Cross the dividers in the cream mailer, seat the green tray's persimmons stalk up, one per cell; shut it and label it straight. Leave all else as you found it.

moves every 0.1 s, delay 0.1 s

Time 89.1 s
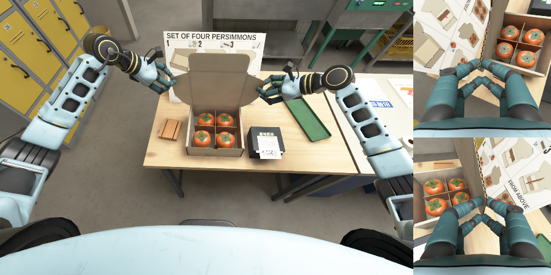C559 R553608363430557543542485590000t518494629i519507630m481504630r481494630e609589265 L471602366554577534531519407000t518505630i519492630m481495630r481505630e406584283

R484513468497511516500 L510508468487483490500
R482514472499511516500t501520488i500469478 L512508471485484492500
R482514476501511516500 L513508474483484494500
R483514480503512514500i499471480m500470478 L514508477483485495500
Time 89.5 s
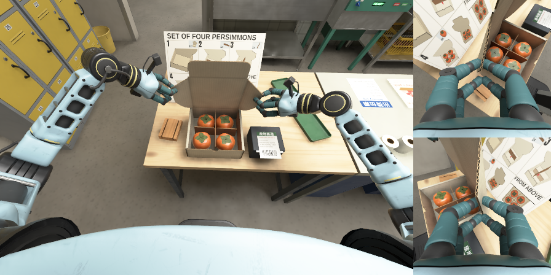C559 R550611353428547551556495583000t518493630i519506629m481503630r481494630e613592252 L473604356556575535551502414000t518505630i519492630m481495630r481505630e402587277

R485513484503514512500 L515508479483484495500
R486511487504516510500 L516507481484484494500
R487510489504516508500t499523487i499472482 L516507483485482495500i499529481e509510497
R486509491504517508500 L515506485487481496500
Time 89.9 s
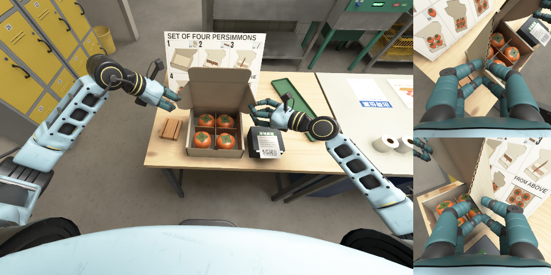C559 R544614348433534566570501571000t519492631i519504628m481503630r481494630e611597240 L477606349554578531567482428000t518506630i519494629m481495630r481505630e403590275

R486508492504517508500 L515505487488480497500
R486508493504517508500t500524486i500474483 L516504488489479497500
R486507494503517508500 L516503489489479497500
R486507494503517508500 L516503491489479496500
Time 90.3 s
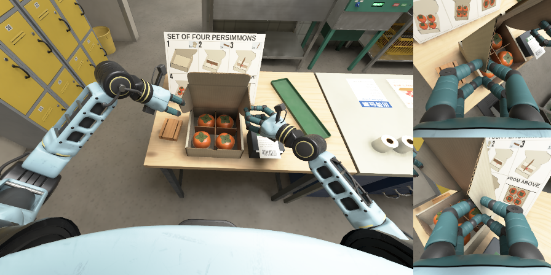C559 R540616345444525579582505557000t519491631i519504628m481504630r481494630e598607230 L481608344550580533580471448000t518506631i519494628m481495630r481505630e406593275

R487507494502518508500 L515503492489480494500t501477486i499528482
R487508494502518508500 L515503492489480493500
R487512492504516508500 L515504492489481492500
R488516490507514507500 L515506491490482492500
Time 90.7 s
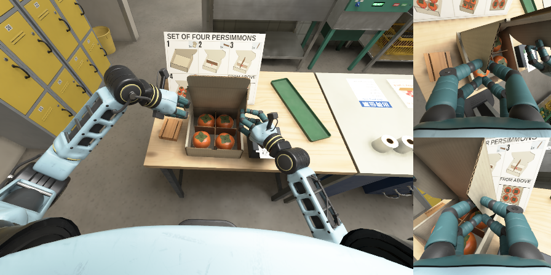C559 R537617344457519588590510542000t519491631i519504628m481504630r481494630e581613222 L485609342547581535587463468000t518506631i519494628m481495630r481505630e409595275

R492522488511507504500 L512515486495486492500i499528483
R497525487513501501500t499524485i500475484r500530479 L508523480502491494500e496516470
R502527487514495497500 L502527477509499498500
R506525489513492495500 L498527480512505502500t500482490i499522488m500525484r500476484
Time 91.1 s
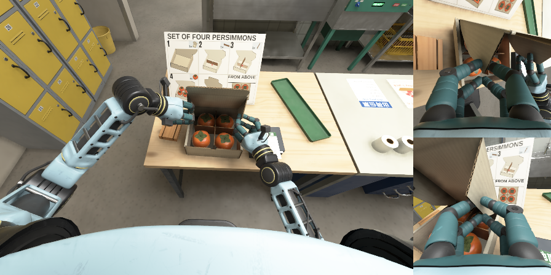C559 R535622341467507594594511533000t519491631i519504628m481504630r481495630e575613216 L488613338547580538588454486000t518506631i519494629m481495630r481505630e411599270

R506518494509493495500 L497519486510506504500t500494497i500508497m500509496r500491496
L498510492t500501500i500499500m500499500r500501500
Rt500525485i499476486m500468477 Lt500503500i500497500m500497500r500503500
Lt500504500i500495500m500495500r500505500
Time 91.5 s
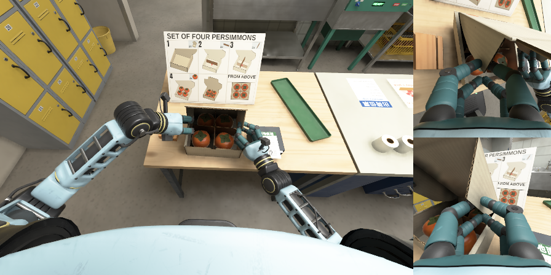C559 R536627338461497592592501539000t518491631i519504628m481505630r481495629e590609221 L487620334547576544588458478000t518508631i519493629m481494631r481506631e406600262

R499502500 Lt500512500i500487501m500489500r500510500
Lt500510500i500485501m500489500r500510500
Lt500506500i500485501
Li500491501m500496500r500504500
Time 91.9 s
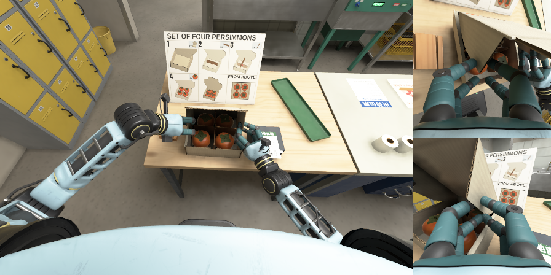C559 R536627338460497592592501540000t518491631i519504628m481505630r481495629e590609221 L487620333547576544588459477023t518519631i519479630m481484631r481516631e406600262

Li500502501
Li500507500
Li500507500
Rt500525484i499476486 L499498498
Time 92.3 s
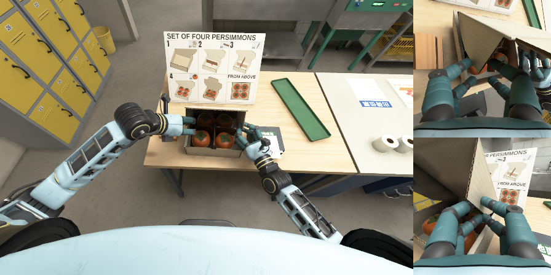C559 R536627338460497592592501540000t518491631i519504628m481505630r481495629e590609221 L487620333547576544588459477026t518519631i519477631m481482631r481518631e406600262

L499488493
Ri499477487 L497478487500501500500
L487471487501506504500
L476470491502511508500t500506500i500494500m500493500r500507500
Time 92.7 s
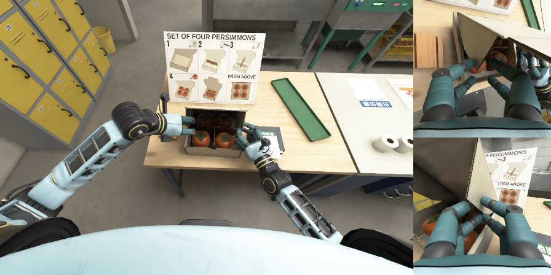C559 R536627338460497592592501540000t518491631i519504628m481505630r481495629e590609221 L487617332547576544588459477022t518519631i519481631m481482631r481518631e405600262

Ri499477487 L470470497503515511500t500513500i500487500m500486500r500514500
Rt501526484i499477487 L472468503503518513500
Ri499477487 L479465506503519514500
Rt500526483i499477487 L485462508503520515500
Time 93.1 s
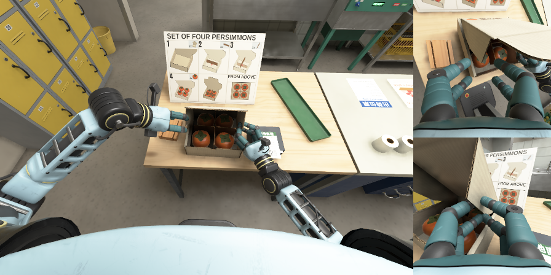C559 R536627338460497592592501540000t519491631i519504629m481505631r481495629e590609221 L478606330545580539587470461044t518530631i519470631m481470631r481530631e398590267

Ri499477487 L489460509503520515500
Ri499477487 L491459509503520515500e510480536
Ri499477487 L493461509503519514500
Ri499477487 L495464509503519514500
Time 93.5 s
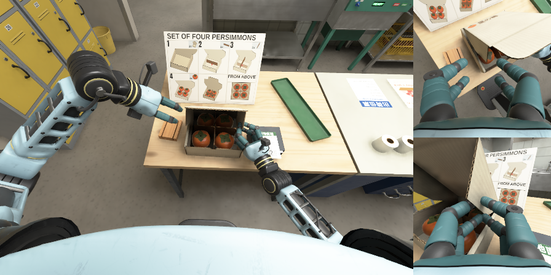C559 R536627338460497592592501540000t519491631i519504629m481505631r481495629e590609221 L474595332540586533581484444048t518532631i519468631m481468631r481532631e398585275

Ri498477487 L499471509503519514500e512474532
Ri498477487 L503477508503520515500e510472530
Ri498477488 L507484508503519515500e509470527
Ri498478488 L511489508503519514500e510471524
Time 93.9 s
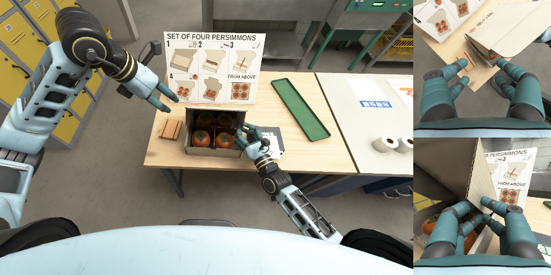C559 R536627338460497592592501540000t519491631i519504629m481505631r481495629e590609221 L473585335532590528568499427048t518532631i519468631m481468631r481532631e402578286

Ri498478488 L513494508503519514500e511472522
Ri498478488 L515497508503519514500e512473520
Ri498478488 L517499508504520514500e513474519
Ri498478488 L518500508504519514500e517474519
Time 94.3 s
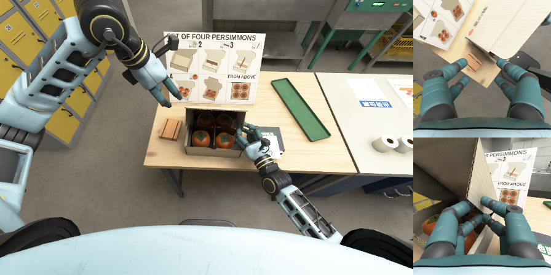C559 R536627338460497592592501540000t519491631i519504629m481505631r481495629e590609221 L478583338521594525548512413048t518532631i519468631m481468631r481532631e407566295

Ri498478488 L521500507504520514500e520474519
Rt500526482i498478488 L525500507503519514500e523474519
Ri498478488 L536500507503519513500e535475522
Ri498478488 L547501506503518512500e544472523
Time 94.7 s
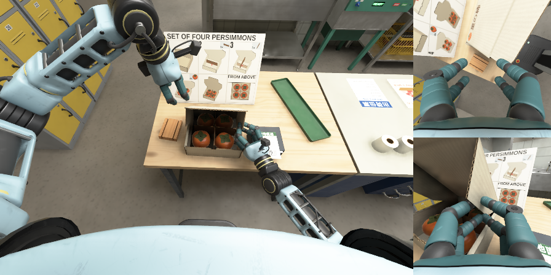C559 R536627338460497592592501540000t519491631i519504629m481505631r481495629e590609221 L484583341512596525527521406048t518532631i519468631m481468631r481532631e412560300

Ri498478488 L557500504503516511500
Ri498478488 L562500503503514510500
Ri498478488 L556500501503511508500
Ri498478488 L546500501502508505500
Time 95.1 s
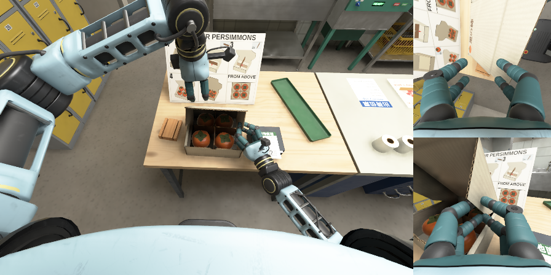C559 R536627338461497592592501540000t519491631i519504629m481505631r481495629e590609221 L500583343504597525506525403048t518532631i519468631m481468631r481532631e428551307

Rt500527482i498479489 L528500500502505503500
Ri498479489
Ri498479489
Ri498479489 L500499499
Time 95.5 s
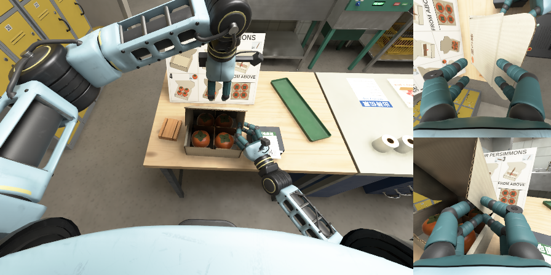C559 R536627338460497592592501540000t519491631i519504629m481505631r481495629e589609221 L511583344500596527497527404048t518532631i519468631m481468631r481532631e440549309

Ri498479489
Ri498479489
Ri498479489 L498503495500501499500
Ri498479489 L496510487499503499500
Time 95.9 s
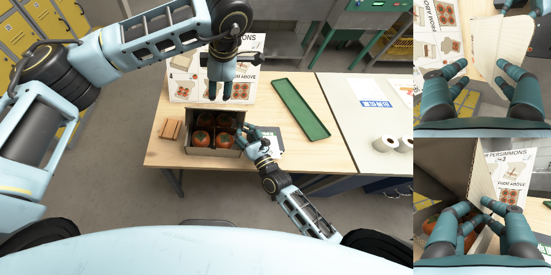C559 R536627338460497592592501540000t519491631i519504629m481505631r481495629e590609221 L512583343500596527497527404048t518532631i519468631m481468631r481532631e440549309

Ri498479490 L495518480
Ri498479489 L495524478499503500500
Ri498479489 L497528480
Ri497479489 L498531486
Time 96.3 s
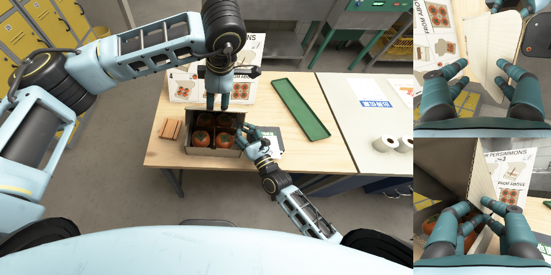C559 R536628338460498592592501540000t518491631i519504629m481505631r481495629e590609221 L511590337502596527494527404047t518531631i519468631m481468631r481531631e436553308

Ri497479489m500468476 L499534492499500500500t500501500r500501501
Ri497479489 L499536498
Ri497479489 L499535505t500503500
Rt501527481i497479489 L499533512r500502501
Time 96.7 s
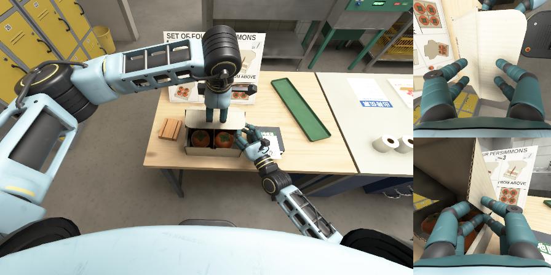C559 R536628338460498592592501540000t518492630i519505629m481505631r481495629e590609221 L511600336502597526494526404047t518531631i519468631m481468631r481531631e435557308

Rt501515492i498489495m500482490r500516491 L499526513r500503501
Rt499500500i500499500m500501500r500501500 L499517509
Rt500498500i500502500m500502500r500498500
Rt500496500i500504500m500504500r500496500 L499503502t500499500
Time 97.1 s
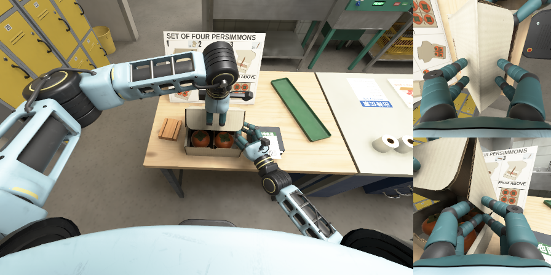C559 R536628338460498592592501540000t518490631i519506630m481507631r481494630e590609221 L511607339501597525494525403049t518533631i519468631m481468631r481533631e436560307

Rt500490500i500511500m500512500r500489500
Rt500488500i500514501m500513500r500488501
Rt500492500i500513501r500489501 Lt500499501r500499500
Rt500497500i500507501
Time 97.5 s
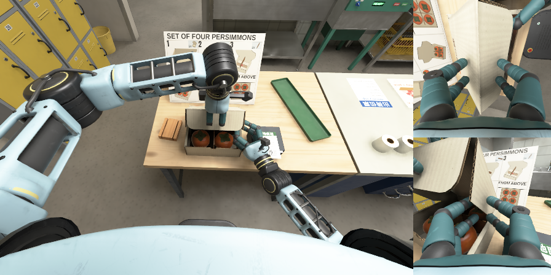C559 R536628338460498592592502540024t518479631i519519631m481519631r481483631e590609221 L511607339502597526494526404049t518533631i519468631m481468631r481534631e436560307

Ri500502500
Lr500498500
Lt500498500
hold
R499501492 Lr500497500
R499502479
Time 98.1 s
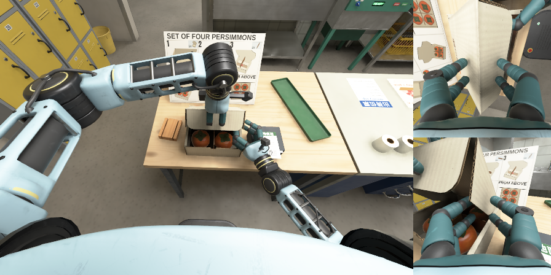C559 R536628338460498592592502540026t518479631i519521631m481521631r481479631e590609221 L511607339502597526494526404048t518532632i519468631m481468631r481534631e436560307

R507501471
R523497473
R536491485500500496500 Lr500497499
R543485499499500490500 Lt500499499
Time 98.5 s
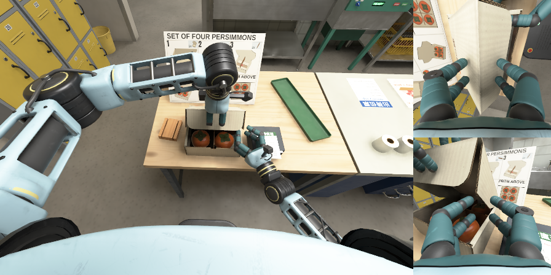C559 R540628330460498592592502540026t518479631i519521631m481521631r481479631e596604215 L511607339502597526494526404048t518532632i519468631m481468631r481533631e436560308

R539482511499500483500 L499505498505500500500r500497499
R531482518498501479500 L498514490511500500500
R522484520497501477500 L498523483518500499500r500497500
R517485521497501477500 L497529479521500498500
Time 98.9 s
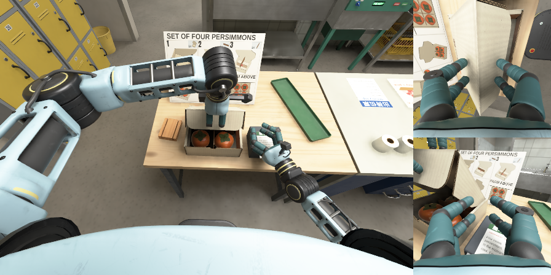C559 R552623334460507591590486540026t518479631i519521631m481521631r481479631e601600214 L511609338502595532494532405047t518531631i519468631m481468631r481531630e434561307

R515486521497501477500 L498531479523500498500e494519494
R514486521497501477500 L498533480523500498500
R514486521497501477500 L498534482523500498500t501500501r500499501
R514486520497502477500 L498534484522500498500t501501501i500501500r500500501e508512498
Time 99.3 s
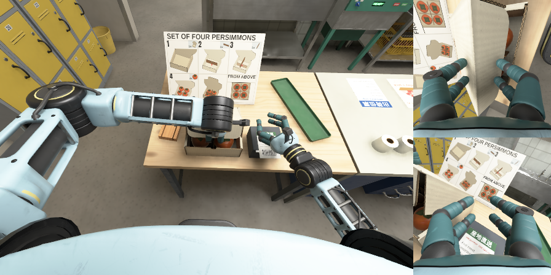C559 R557620340464519591585467541026t518479631i519521631m481521631r481479631e600602217 L510618332503586552494552415048t518531631i519467631m481467631r481530631e433566306

R513487519496502476500 L499531484519500498500e513504501
R513488516496502476500 L499523482514500498500m500501500e516497503
R512489513496501476500 L499518481508500499500t499500500e516493504
R511491509497501477500 L498517482i500502500r500500501e515492504
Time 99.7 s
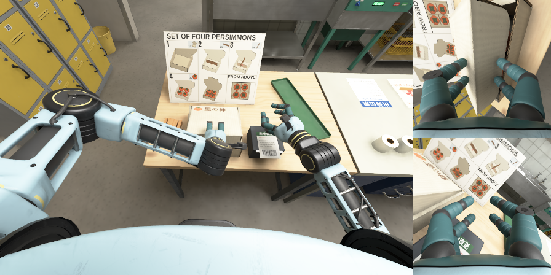C559 R561616346472531591574447541026t518479631i519521631m481521631r481479631e600604223 L510628327504572569496569428049t519532631i519467631m481467631r481531631e436569305

R509493504497501477500t500502499i500498499m500497499r500503499 L498518485r500501500e515491504
R508495498497501477500t500509497i500487496m500486495r500514495 L498518488m500503501e515492503
R505499489497501477500t500502500i500498500m500496499r500504499 L498518491500500500500i500504500e514494502
R502504479497501476500t500508497i500487496m500487495r500513495 L498518494m500504500
